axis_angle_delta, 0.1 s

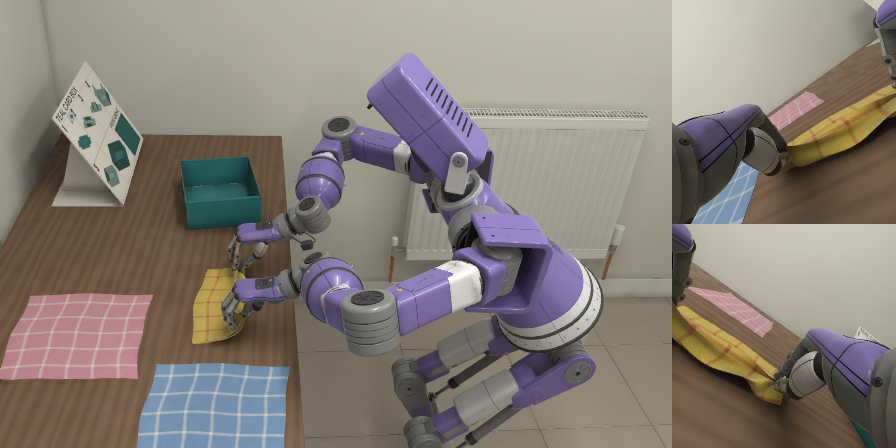R 594 -117 40, 42 1 -91, 91 -1 42, 0, tips 16 39 124, 22 51 126, 4 49 125, -12 48 122. L 595 78 40, 42 0 -91, -91 0 -42, 0, tips 15 -44 122, 17 -58 126, 5 -53 124, -13 -49 121. Base. Camera 551 1277 1051, -11 -84 -54, -99 10 6

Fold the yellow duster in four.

right position: -2.1 0.0 -1.1; rotation: -0.39 0.92 -0.05 0.1; thumb: 0.4 3.1 -1.5; index: -0.3 -2.1 -1.0; middle: 0.1 -0.9 -0.5; ring: 0.0 0.0 0.0
left position: -2.1 0.0 -1.1; rotation: 0.27 0.94 -0.19 0.2; thumb: 0.3 -2.3 -1.2; index: 0.2 2.1 -0.9; middle: 0.0 0.6 -0.3; ring: 0.0 -0.1 0.0
base: 0.0 0.0 0.0
